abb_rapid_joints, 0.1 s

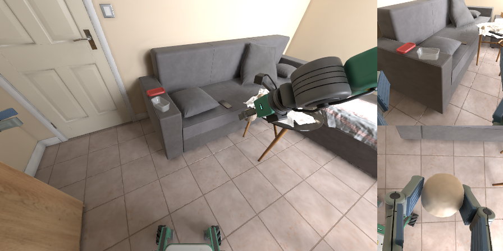R joints 140 42 41 133 70 46 81, 474 -211 335, 55 15 -82, 26 -97 0, 41. L joints 152 33 -50 120 87 -90 28, 411 509 385, 82 -57 -7, -55 -81 19, 116. Torso joints 238. Base. Head 0 44. Camera 125 5 625, 72 0 -70, 0 -100 0
T_ROB_R: MoveAbsJ [139.8,42.0,41.2,133.4,70.0,45.9,80.5], vmax, fine, tool0;
T_ROB_R: g_MoveTo 40.9;
T_ROB_L: MoveAbsJ [151.9,33.5,-50.4,120.1,87.3,-89.9,27.8], vmax, fine, tool0;
T_ROB_L: g_MoveTo 116.0;
Set_torso [237.5];
Set_base [0.0,0.0,0.0];
Set_head [0.1,44.1];

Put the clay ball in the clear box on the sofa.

T_ROB_R: MoveAbsJ [140.0,42.0,41.3,133.5,70.0,46.1,80.7], vmax, fine, tool0;
T_ROB_R: g_MoveTo 40.0;
T_ROB_L: MoveAbsJ [152.0,33.5,-50.6,120.2,87.3,-89.9,27.7], vmax, fine, tool0;
Set_base [53.4,-0.1,-5.2];
